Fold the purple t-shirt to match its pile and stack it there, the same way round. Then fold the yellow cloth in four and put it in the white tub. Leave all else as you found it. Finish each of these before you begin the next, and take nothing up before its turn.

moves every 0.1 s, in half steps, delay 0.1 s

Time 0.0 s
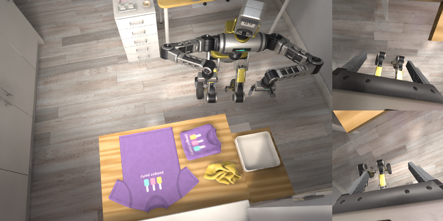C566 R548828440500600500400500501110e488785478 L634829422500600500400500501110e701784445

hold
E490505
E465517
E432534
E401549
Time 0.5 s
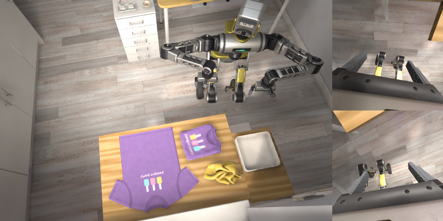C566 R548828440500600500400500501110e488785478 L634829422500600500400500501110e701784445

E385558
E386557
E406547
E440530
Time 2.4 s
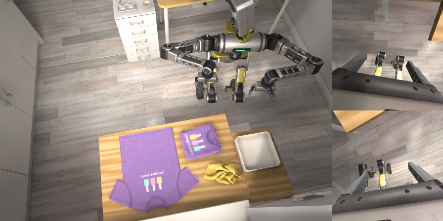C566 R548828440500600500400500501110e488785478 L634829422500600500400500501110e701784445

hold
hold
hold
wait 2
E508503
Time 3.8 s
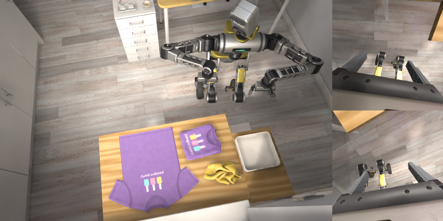C566 R548828440500600500400500501110e488785478 L634829422500600500400500501110e701784445

E630546
E604537
E572526
hold
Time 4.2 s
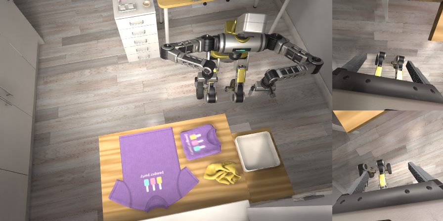C566 R548828440500600500400500501110e488785478 L634829422500600500400500501110e701784445

hold
hold
hold
hold
hold
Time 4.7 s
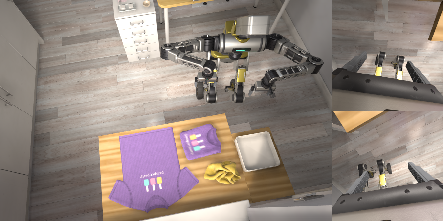C566 R548828440500600500400500501110e488785478 L634829422500600500400500501110e701784445

hold
B500500499
B501500495
B502500487
B503500479
B503500472
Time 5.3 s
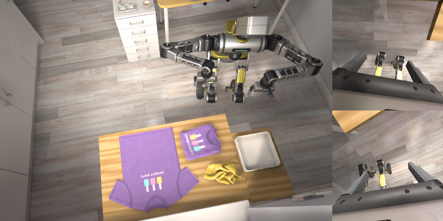C566 R545828442500600500400500506110e487785482 L629829420500600500400500506110e699784441

B504500465
L498500500 B505500458
R498500500 B506500452
B507499446
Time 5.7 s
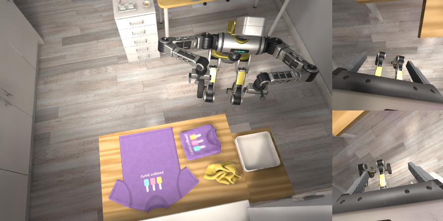C566 R535828449500600500402500519110e483785495 L615829416500600500402500519110e688784428

B508499440
B509500435
R501500502 B509500431
L500500500 B509499427
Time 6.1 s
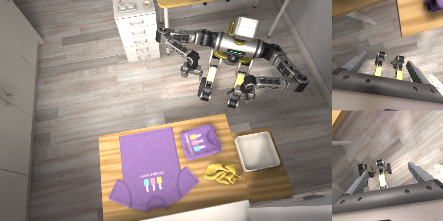C566 R523828460500600500407500536110e480786517 L597829413500600500407500536110e668784411

B509499424
B510499421
R500500500 L500500500 B510499419
B511499418
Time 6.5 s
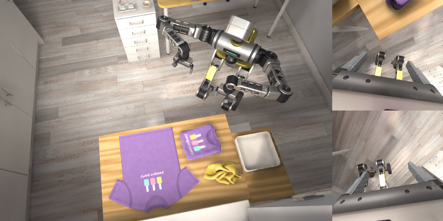C566 R509828481500600500420500560110e483786544 L567829416500600500420500560110e640784396

B511500417
B510500417
B510499418
B510499420
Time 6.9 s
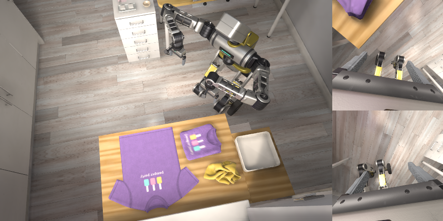C566 R503828500500600500435500576110e492786571 L545829424500600500435500576110e607784388

B510499422
B510499425
B509499428
B508500432
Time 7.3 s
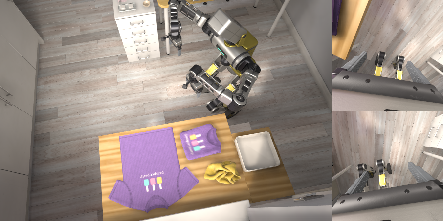C566 R500828521500600500454500589110e507786592 L524829437500600500454500589110e576784388

B508500437
B508500443
B507499449
B505499455
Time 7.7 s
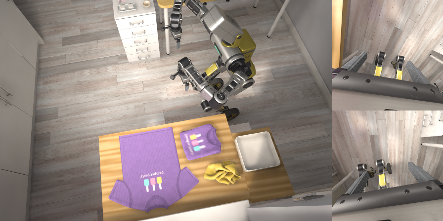C566 R502828539500600500472500596110e521786606 L509829452500600500472500596110e553784393

B504500461
R500500498 L500500498 B504500468
R498500498 B504500475
B503500482
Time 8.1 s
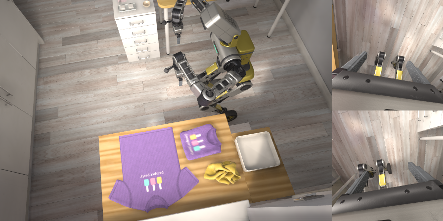C566 R504828546500600500481500598110e530786613 L504829459500600500481500598110e540784398

L502500498 B501500490
R500500498 B501500497
B505500500
L498500500 B512500501
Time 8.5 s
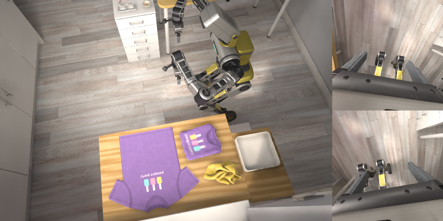C566 R504828548500600500482500598110e530785614 L503829460500600500482500598110e537784398

B520500500
B527500500
B534500500
B540500501
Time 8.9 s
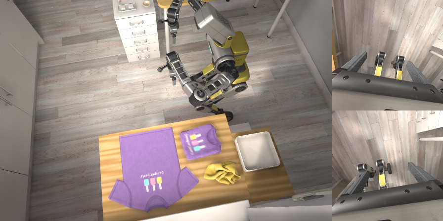C566 R493828545500600500482500598110e519785612 L491829458500600500482500598110e526784396

B546500501
B551500501
B556500500
B560500500
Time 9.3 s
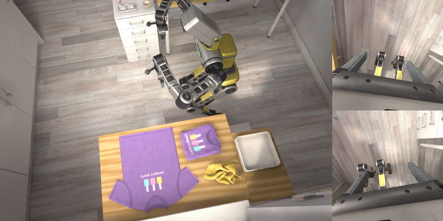C566 R468828541500600500482500598110e497785607 L466829454500600500482500598110e505784392

B564500501
B567500501
B569500501
B570500501
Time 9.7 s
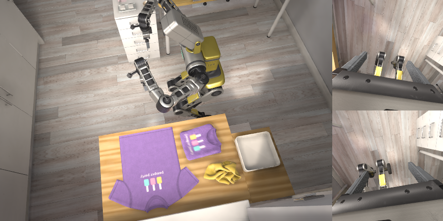C566 R442828536500600500482500598110e468785602 L441829449500600500482500598110e476784387

B571500501
B571500501
B571501501
B569501501
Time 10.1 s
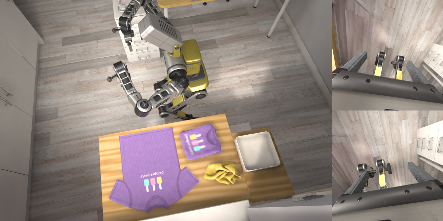C566 R407828529500600500481500598110e437785596 L406829442500600500481500598110e446784381

B567500501
B563499501
B560500501
B556500500
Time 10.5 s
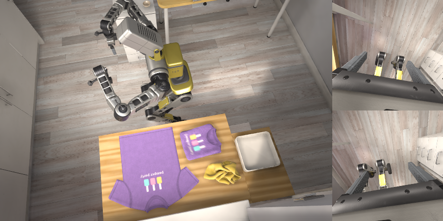C566 R380828524500600500481500598110e409785591 L380829436500600500481500598110e418784375

B551500500
B545500501
B539500501
B533500500
